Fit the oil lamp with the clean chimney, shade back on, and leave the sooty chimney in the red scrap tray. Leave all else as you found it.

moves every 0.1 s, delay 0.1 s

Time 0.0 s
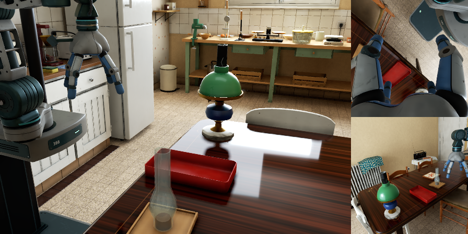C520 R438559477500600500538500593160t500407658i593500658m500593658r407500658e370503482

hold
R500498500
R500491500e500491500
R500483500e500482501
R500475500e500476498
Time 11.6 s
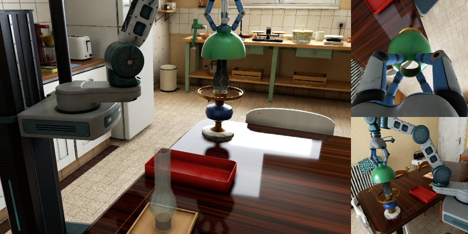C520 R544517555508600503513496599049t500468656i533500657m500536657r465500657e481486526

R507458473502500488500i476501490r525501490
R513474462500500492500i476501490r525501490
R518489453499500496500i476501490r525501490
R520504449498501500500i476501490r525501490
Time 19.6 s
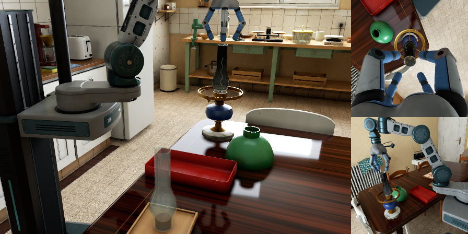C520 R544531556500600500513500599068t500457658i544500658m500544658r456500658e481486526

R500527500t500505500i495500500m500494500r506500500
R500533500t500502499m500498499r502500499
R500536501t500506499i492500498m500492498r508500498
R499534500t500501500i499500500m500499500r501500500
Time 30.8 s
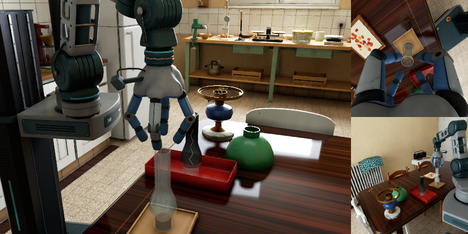C520 R491570411500600500513500599057t500462657i538500657m500538657r463500657e442483460

R501508498
R503517496
R503527497
R502533499
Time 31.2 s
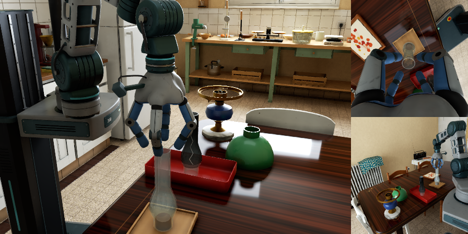C520 R492577410500600500513500599057t500462657i538500657m500538657r463500657e445484457

R500536500
R500535500
R500528500
R500520501
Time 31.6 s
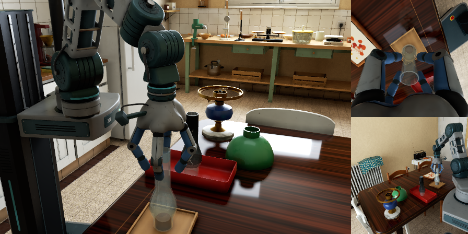C520 R492591409500600500513500599057t500462657i538500657m500538657r463500657e449487453

R500511501
hold
hold
hold
R499500499t500504500i495500500m500495500r505500500
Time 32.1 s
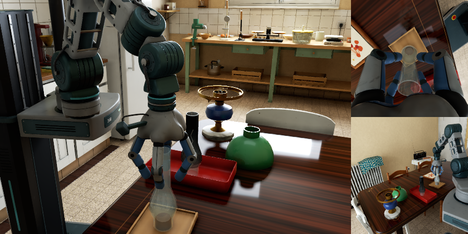C520 R492593410500600500513500599057t500462657i538500657m500538657r463500657e450487452

hold
hold
R500499499t500504500i495500500m500495500r505500500
Ri496500500m500495500r505500500
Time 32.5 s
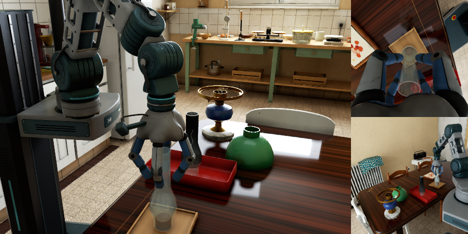C520 R492593409500600500513500599047t500467657i533500657m500533657r468500657e450487452

R500500500t500504500i496500500m500495500r505500500
Rt500504500i496500500m500495500r505500500
Rt500504500i496500500m500495500r505500500
Rt500504500i496500500m500495500r505500500
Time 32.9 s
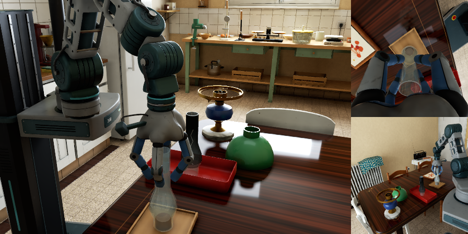C520 R492593409500600500513500599037t500472657i528500657m500527658r473500658e450487452

Rt500504500i495500500m500500499r500500499
Rt500504501i501500500m500501500r499500500
Rt500502499i495500498m500494498r507500498
Rt500505497i489500495m500486495r515500495
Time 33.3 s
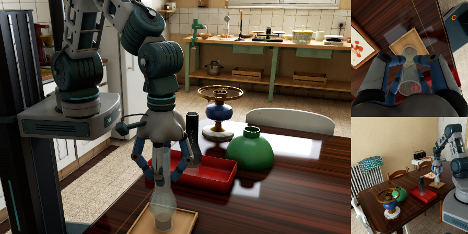C520 R492593409500600500513500599034t500475658i527500658m500528658r473500658e450487452

Rt500506496i486500494m500483493r516500493
Rm500485494r514500494
R500494500i486500494r515500493
R500484500t500507497
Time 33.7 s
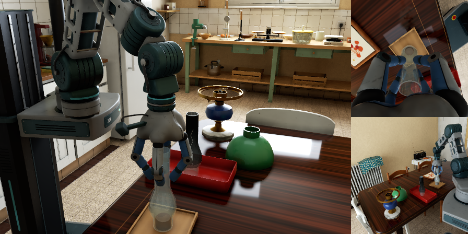C520 R492593409500600500513500599032t500475656i526500657m500526657r475500657e450487452

R500471501m500484493
R501458503i485501494
R503450507t500508497i484501493m500482492r517501492
R505448513t500509496i482501492m500480491r519501491
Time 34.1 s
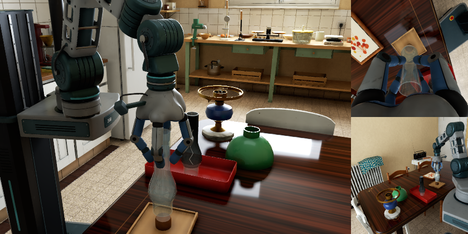C520 R492577411501600500513500599032t500475656i526500657m500525657r475500657e445484458

R507449520i482501492r519501491
R510452527i482501492r519501491
R513457534i482501492m500481491r519501491
R515461539
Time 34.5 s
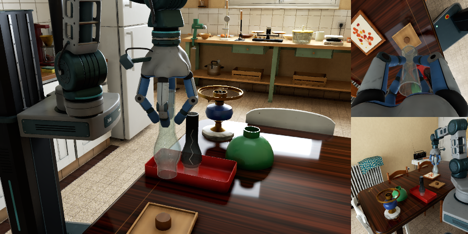C520 R496557421501600499513501599031t500475656i526500657m500525657r475500657e441481467

R515466542
R516469545
R517473547
R518476549
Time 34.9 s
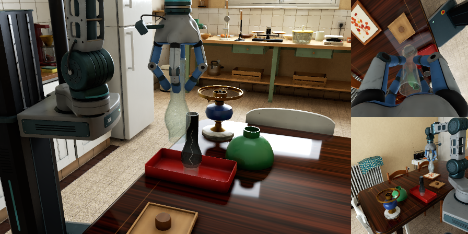C520 R502544439501600499513501599031t500475656i526500657m500525657r475500657e439480476

R518479550
R519482551e505500511
R519484551
R519485551i482501492r519501491
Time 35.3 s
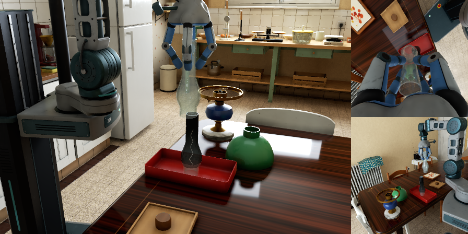C520 R510537460501600500513500599031t500475656i526500657m500525657r475500657e441480481

R519486552i482501492r519501491
R519487552i482501492r519501491
R518489552i482501492r519501491
R519491553i482501492r519501491
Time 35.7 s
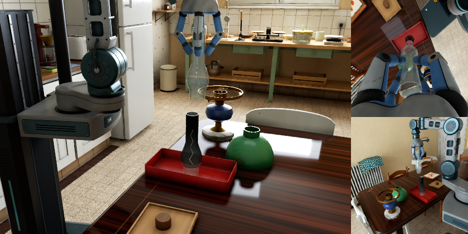C520 R517531481500600499513501599031t500475656i526500657m500525657r475500657e447480487

R520492554i482502492r519502491
R520493553i482502492r519502491
R519494553i482502492r519502491
R519495553i482502492r519502491
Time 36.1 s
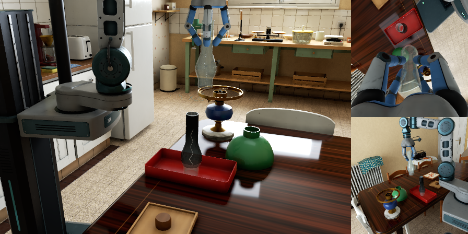C520 R525528503500600499513501599031t500475656i526500657m500525657r475500657e456480494

R519496553i482502492r519502491
R519498553i482502492r519502491
R519500553i482502492r519502491
R518502553i482502492r519502491
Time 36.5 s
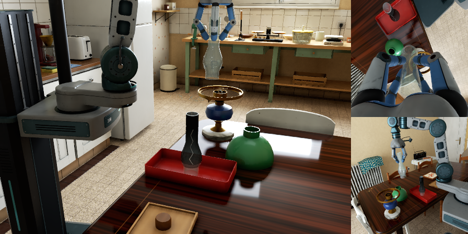C520 R533527526500600499513501599031t500475656i526500657m500525657r475500657e467482505

R518506552i482502492r519502491
R518511551i482502492r519502491
R518519548i482502492r519502491
R516527543i482502492r519502491
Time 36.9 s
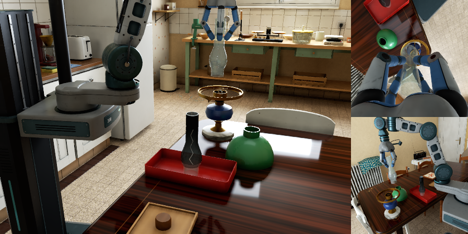C520 R540532547500600499513501599031t500475656i526500657m500525657r475500657e477485517

R511532531i482502492r519502491
R506534517i482502492r519502491
R502528507t500508497i482502492r519502491
R501516501i482502492m499480491r519502491
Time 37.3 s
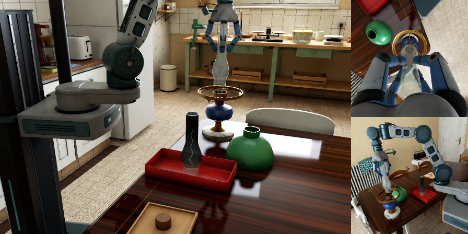C520 R544545556499600500513500599031t500475656i526500657m500525657r475500657e481487522

R500506500i482502492m499480491r519502491
R500502499i482502492r519502491
Ri482503492m499481491r519503491
Ri482503492m499481491r519503491
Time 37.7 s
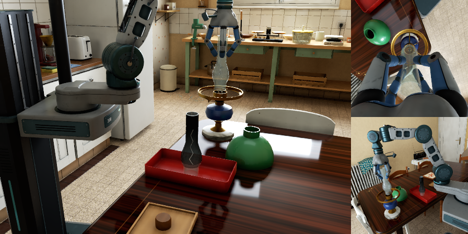C520 R544547556500600500513500599031t500475656i526500657m500525657r475500657e480487522

Ri482503492m499481491r519503491
Ri482503492m499481491r519503491
Ri482503492m499481491r519503491
Ri482503492m499481491r519503491
Ri482503492m499481491r519503491
Ri482503492m499480491r519503491
R500501500i482503492m499480491r519503491
R499503501i482503492m499480491r519503491
R499504501i482503492m499481491r519503491
R500505500i482503492m499481491r519503491
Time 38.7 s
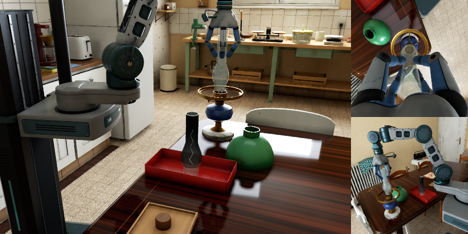C520 R544548556500600500513500599031t500475656i526500657m500525657r475500657e480487522

R500505500i482503492m499480491r519503491
R500506500i482503492m499480491r519503491
R500505500i482503492m499480491r519503491
R500506500i482503492m499481491r519503491
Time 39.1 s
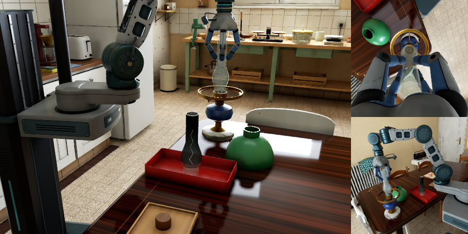C520 R544550556500600500513500599031t500475656i526500657m500525657r475500657e480487522

R500506500i482503492m499481491r519503491
R499505500i482503492m499481491r519503491
R499505499i482503492m499480491r519503491
R500505499i482503492m499481491r519503491
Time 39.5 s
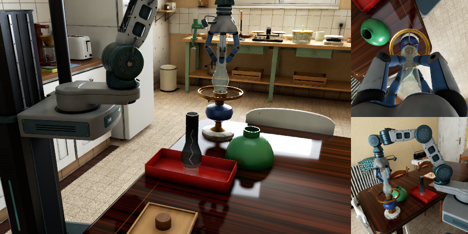C520 R544553556500600500513500599031t500475656i526500657m500525657r475500657e480487521

R500506500i482503492m499481491r519503491
R500506500i482503492m499481491r519503491
R500506500i482503492m499480491r519503491
R500500500i482503492m499481491r519503491
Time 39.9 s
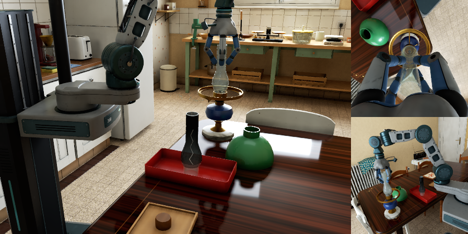C520 R544554556501600500513500599031t500475656i526500657m500525657r475500657e480487521

Ri482503492m499481491r519503491
Ri482503492m499481491r519503491
Ri482503492m499481491r519503491
Ri482503492m499481491r519503491
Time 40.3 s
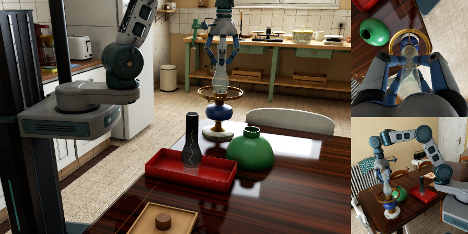C520 R544554556500600500513500599031t500475656i526500657m500525657r475500657e481487521

Ri482503492m499481491r519503491
Rt500505498i488502495m499487495r513502495
Rt500501500i497501499m500497499r503501499
Rt500498500i502500500m500502500r498500500
Rt500496500i504500500m500504500r496500500
Rt500493500i507500500m500508500r492500500
Rt500481500i518500500m500519499r480500499
Rt500485501i515500500m500516500r484500500
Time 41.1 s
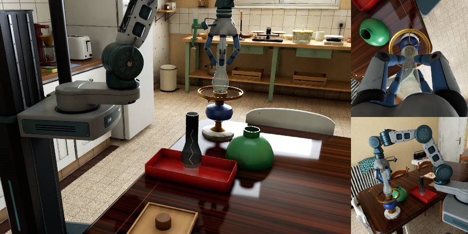C520 R544554556500600500513500599043t500469657i531500657m500531658r469500658e481487521

Rm500511500
hold
Rm500501500r499500500
R500497500
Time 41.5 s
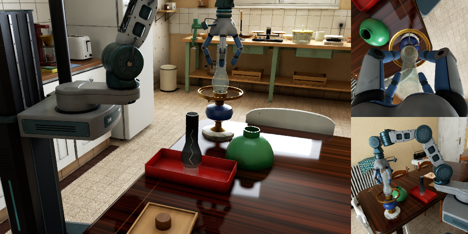C520 R544554556500600500513500599070t500456658i544500657m500544658r456500658e481487521

R500487500
R500476500
R500465500
R500458499
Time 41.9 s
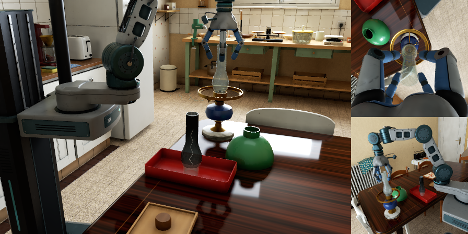C520 R544545556500600500513500599070t500456658i544500657m500544658r456500658e480486522

R501456497
R503460493
R506471484
R510486474
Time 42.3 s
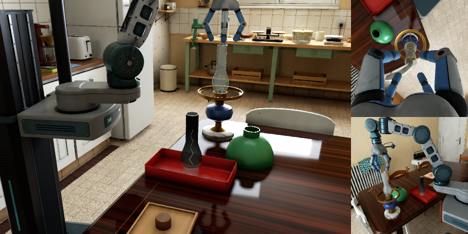C520 R545529553500600500512500599070t500456658i544500657m500545658r456500658e483487524

R515502462
R518515455
R518524453
R517528455
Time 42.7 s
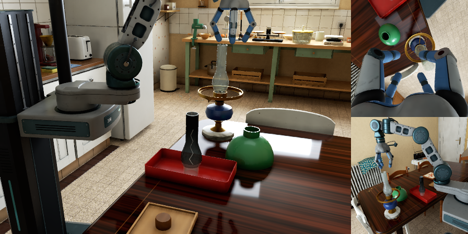C520 R552534536500600500512500599070t500456658i544500657m500545658r456500658e485488516

R516531457
R516534458e504501484
R516537460e505502487
R514540465
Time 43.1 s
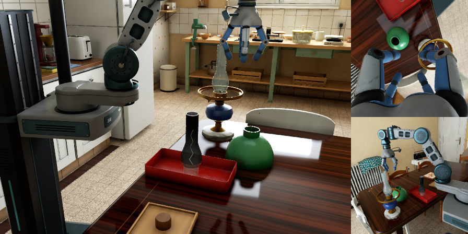C520 R558548519500600500512500599070t500456658i544500657m500544658r456500658e487489508

R513543467
R511546470
R509549476
R507552481
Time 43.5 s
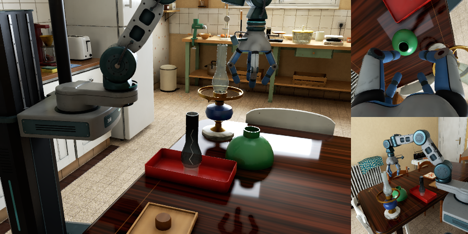C520 R563567507499600500513500599070t500456658i544500657m500544658r456500658e492492502

R506553485
R504552490
R502545495
R501534498
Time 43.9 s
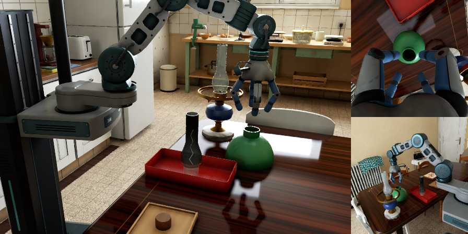C520 R565588502499600500512500599070t500456658i544500657m500544658r456500658e498497500

R501520499
R500510500
hold
hold
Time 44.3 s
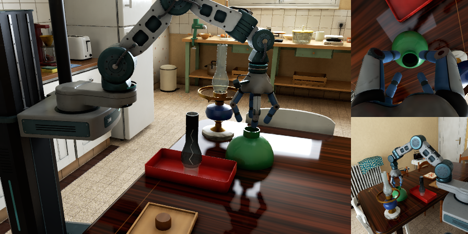C520 R565594502500600500513500599070t500456658i544500657m500544658r456500658e500499500

R500500500
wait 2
R500506500
R500513501
R500520501
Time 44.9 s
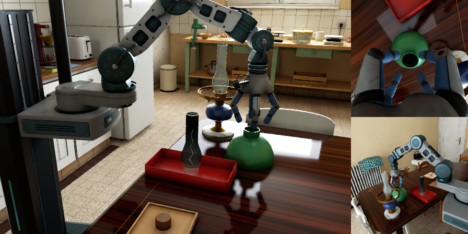C520 R565596502500600500513500599070t500456658i544500657m500544658r456500658e500499500

R500523501
R499521501
R499515500
R500508500
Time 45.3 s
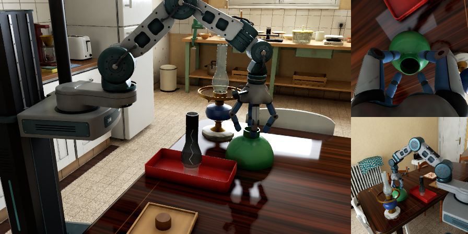C520 R565604502500600500513500599070t500456658i544500657m500545658r456500658e503502500

hold
hold
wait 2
Rt500505500i495500500m500495500r505500500
hold
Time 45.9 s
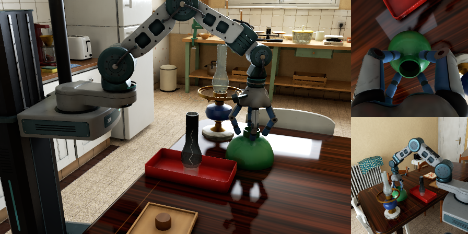C520 R565606502500600500513500599070t500456658i544500657m500544658r456500658e503503500

Rt500505500m500495500r505500500
Rt500505500i495500500m500495500r505500500
Rt500505500i495500500m500495500r505500500
Rt500505500m500495500r505500500
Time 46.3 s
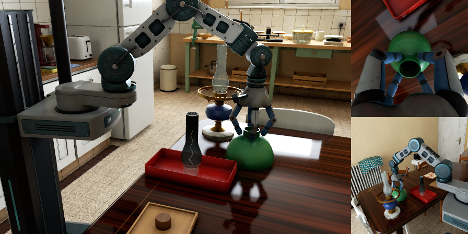C520 R565606502500600500513500599057t500463658i539500657m500538657r462500658e503503500

Rt500505500i496500500m500495500r505500500
Rt500501500i499500500m500499500r501500500
Rt500506498i491500497m500491497r510500497
Rt500511495i483500494m500482493r518500493
Rt500516494i476500491m500476490r525500490
Rt500515494i478500491
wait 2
R500488500
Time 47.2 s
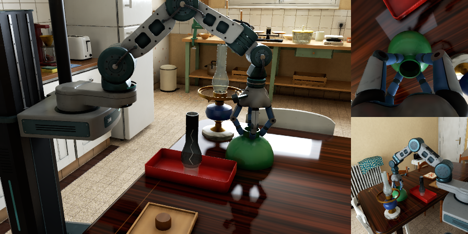C520 R565606502500600500513500599049t500467657i534500657m500535657r465500657e503503500

R500476500
R500460500
R500449501
R500442501
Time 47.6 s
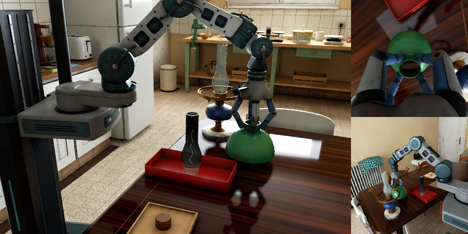C520 R565594502500600500513500599049t500467657i534500657m500535657r465500657e498498500

R499441502
R498441502
R498441503
R498441505
